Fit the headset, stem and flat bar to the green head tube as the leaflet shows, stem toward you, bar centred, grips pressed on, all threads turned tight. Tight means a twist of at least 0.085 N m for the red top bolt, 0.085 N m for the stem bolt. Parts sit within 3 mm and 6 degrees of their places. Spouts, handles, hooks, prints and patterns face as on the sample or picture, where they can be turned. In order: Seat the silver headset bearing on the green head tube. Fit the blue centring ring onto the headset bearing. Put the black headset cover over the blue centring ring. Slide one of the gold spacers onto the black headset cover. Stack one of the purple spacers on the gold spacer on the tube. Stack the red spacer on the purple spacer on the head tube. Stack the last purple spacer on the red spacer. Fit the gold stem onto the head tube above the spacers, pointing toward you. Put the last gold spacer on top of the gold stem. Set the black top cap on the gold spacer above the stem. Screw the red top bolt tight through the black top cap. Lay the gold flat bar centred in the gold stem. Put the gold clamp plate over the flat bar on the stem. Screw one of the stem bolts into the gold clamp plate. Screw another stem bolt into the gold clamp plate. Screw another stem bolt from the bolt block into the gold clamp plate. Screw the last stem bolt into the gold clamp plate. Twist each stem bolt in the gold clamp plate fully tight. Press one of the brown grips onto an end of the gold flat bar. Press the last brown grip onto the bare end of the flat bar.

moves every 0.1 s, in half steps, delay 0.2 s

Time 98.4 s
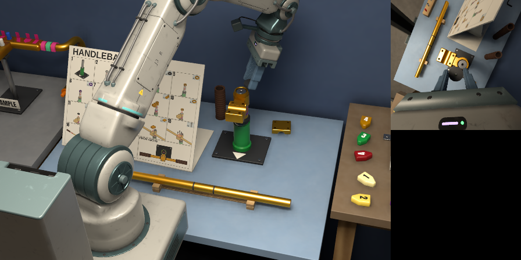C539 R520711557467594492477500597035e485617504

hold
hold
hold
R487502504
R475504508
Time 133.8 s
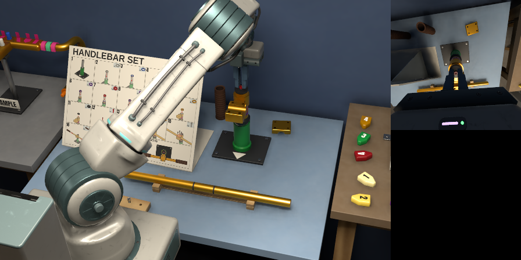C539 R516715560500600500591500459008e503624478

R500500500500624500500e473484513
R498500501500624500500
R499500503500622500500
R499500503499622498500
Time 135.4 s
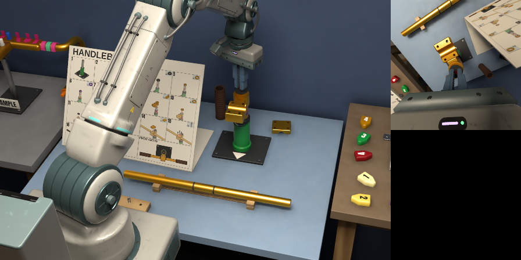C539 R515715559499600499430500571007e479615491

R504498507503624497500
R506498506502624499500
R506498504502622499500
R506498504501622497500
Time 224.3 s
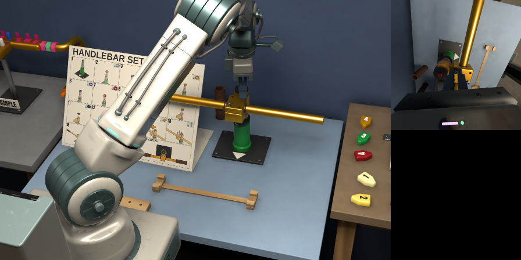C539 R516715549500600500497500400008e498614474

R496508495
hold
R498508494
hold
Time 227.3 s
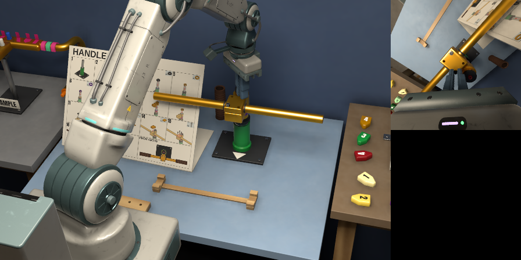C539 R516716550500600500461500592007e477609486

R500502500500624500500
R500502500500622500500
R500502500500622500500
R501502502500622500500
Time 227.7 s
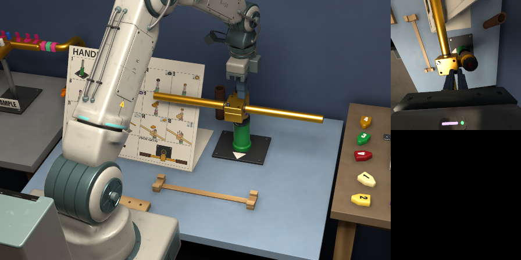C539 R516716549500600500546500589007e470609491

R501502502500622500500
R501500502499622498500e471510520
R501498502499622498500
R501494502500618500500
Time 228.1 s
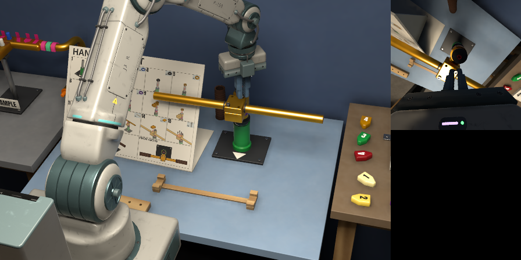C539 R516716549499600500598501521007e464611495

R500494500500596500500
R502492499502570499500e472510518
R502492499502556499500e465514522
R501492497500554500500e443538543
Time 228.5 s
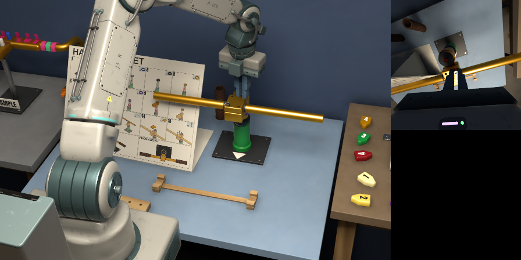C539 R516716550499600499580500440007e457614500

R499490498500542500500e436550547
R498490501499520498500
R500490500499506498500
hold
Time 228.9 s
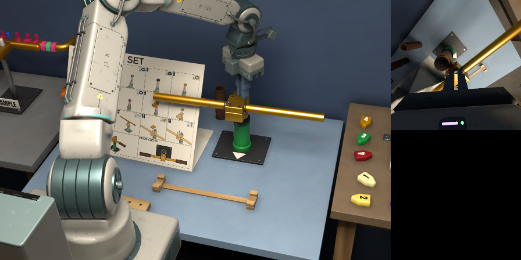C539 R516715550499600500556500417007e447622508

hold
R501492497502500499510
hold
R499494498
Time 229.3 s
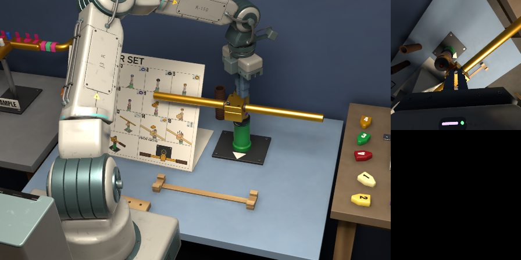C539 R516715550500600499555500416007e447622508

R498502501
R498502501498472501500
R499500498498426501500
R499498498500392500500
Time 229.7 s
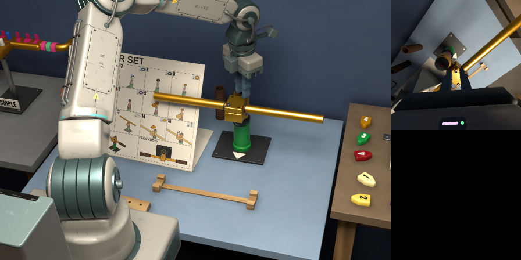C539 R516714550500600500556500417017e447621507

R502498499500380500500
R500498500500378500500
R500498500500378500500
R500500500500378500500
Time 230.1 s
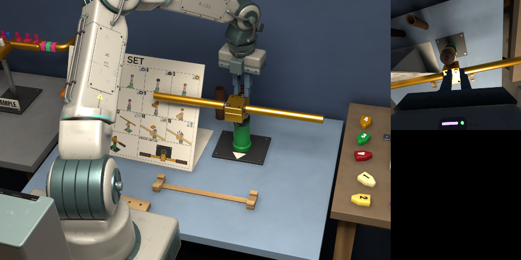C539 R516714549500600500595500467017e451617504

R500500500500378500500
R500500500500378500500
R500500500500378500500
R500500500500380500500
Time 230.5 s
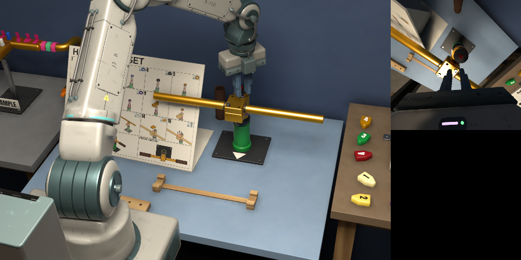C539 R516714550500600500586500552017e457613499

R500500500500380500500
R500500500500378500500
R499502498500378500500
R500500500500378500500
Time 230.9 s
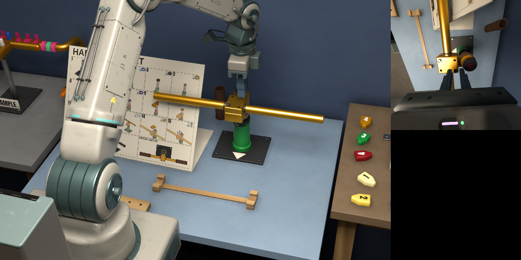C539 R516714550500600500516500599017e463610495

R500500500500378500500
R500500500498378501500
R500502500497378499500
R500502500500378500500
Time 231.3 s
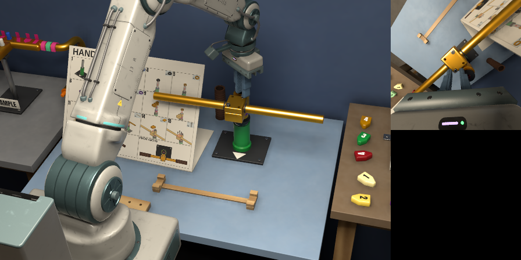C539 R516714550500600500427500568017e472608489

R500500500500378500500
R500500500500378500500
R500500500500378500500
R499502498498380501500
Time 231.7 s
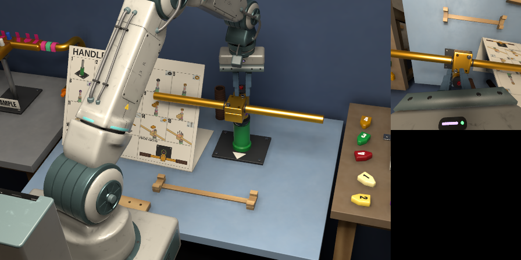C539 R516714550500600500400500498017e477608486

R499500498498380501500
R500500500500378500500
R501500502500378500500e525504485
R500502500500378500500
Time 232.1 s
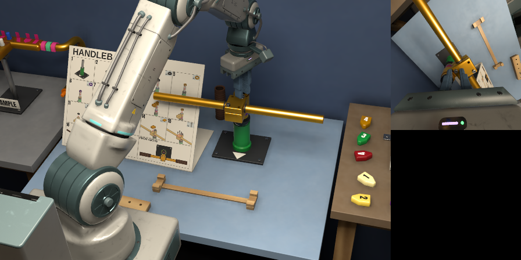C539 R516714550499600500445499416017e485609481

R500502500500378500500
R501502497500378500500
R502502499500378500500
R500504500500378500500
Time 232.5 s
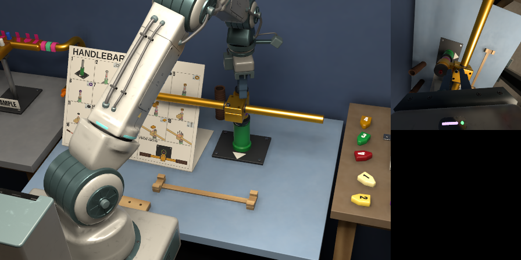C539 R516714550500600500519500402017e489610479

R498504501500378500500e540522480
R500504500498404501500e541524478
R500500500500452500500
R500500500500488500500
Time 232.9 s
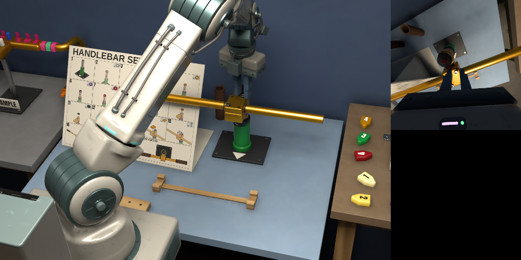C539 R516715550500600500587500452017e496613475

hold
R500500500500500500500
hold
hold
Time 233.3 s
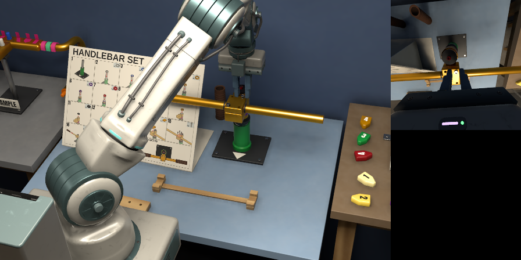C539 R516715550500600500596500471017e500615473

R500500500500500500482
hold
hold
hold
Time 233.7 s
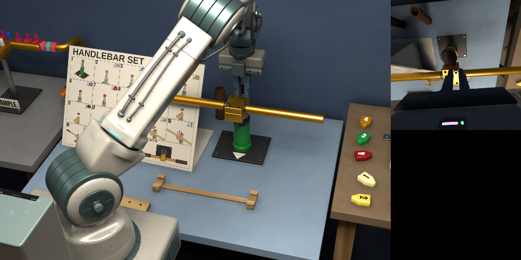C539 R516715550500600500596500472008e500615473

R500500500500528500500
R499500498500574500500
R499500498500608500500
R500500500500620500500
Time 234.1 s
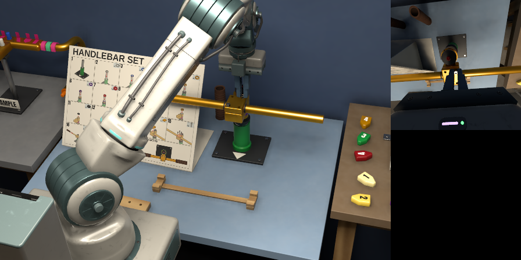C539 R516715550500600500594500465007e499615473

R500500500500622500500
R500500500499622498500
R500500500499620498500
R498500501500620500500
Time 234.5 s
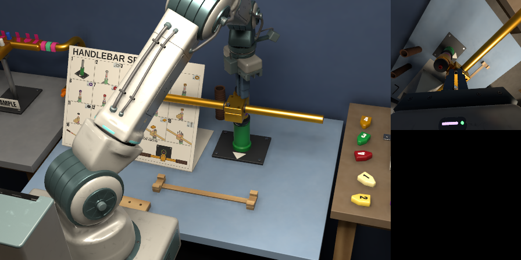C539 R516715550499600500539501408007e493612477

R498500501500622500500
R500500500500622500500
R500500500500622500500
R501500502502622499500
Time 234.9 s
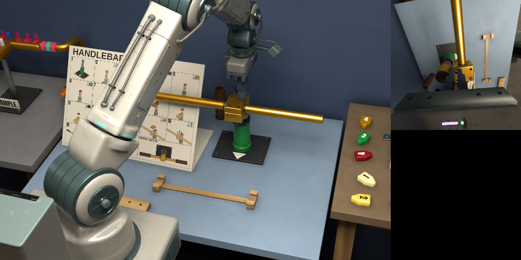C539 R516715549500600500455500411007e486610481

R501500502502622499500
R501500502500622500500
R501500502500622500500
R500500500500622500500
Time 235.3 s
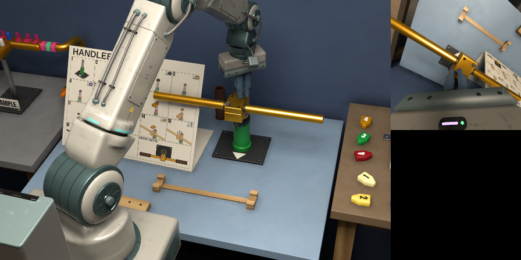C539 R516715549500600500401500488007e478608486

R500500500502622499500
R500500500500622500500
R500498500500622500500
R500498500500622500500
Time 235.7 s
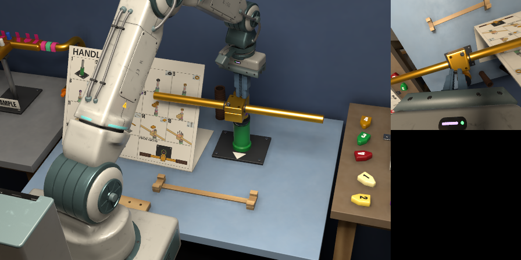C539 R516715549500600500420499560007e473608489

R502500499500622500500
R502500499500622500500
R502498499499620498500
R500498500499620498500
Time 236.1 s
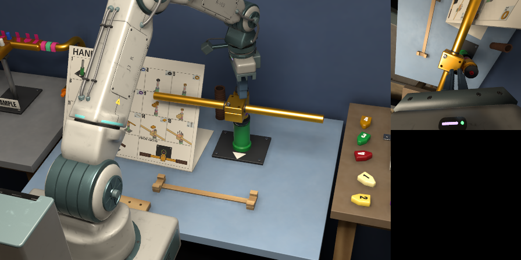C539 R516715550499600500494500600007e467610493

R499498498500622500500
R499498498500622500500
R499498498500622500500
R499498498500622500500
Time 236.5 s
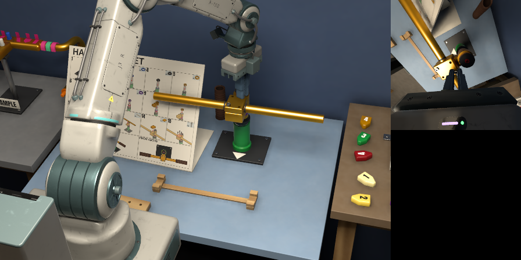C539 R516715550500600500572500569007e460612498

R499498498500622500500
R499498498500622500500
R499498498500622500500
R499498498500622500500
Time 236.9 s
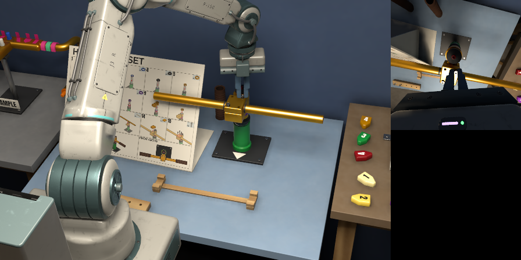C539 R516716550500600500598500478007e452617504

R499498498500596500500e468530524
R499498498500550500500
R498502501
hold
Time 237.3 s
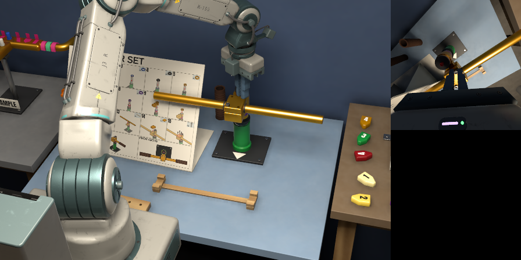C539 R516715549500600500560500420000e448620507

hold
hold
R500500500500500500517
hold
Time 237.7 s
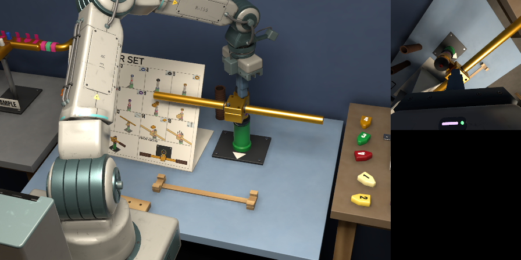C539 R516715549500600500555500416000e447622508

hold
hold
R500500500500496500500
R500498500500460500500
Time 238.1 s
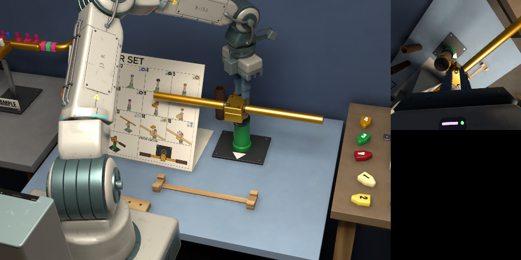C539 R516715550500600500555500416017e447621508

R500498500500416500500
R502496499500388500500
R502498499500380500500
R500498500500378500500
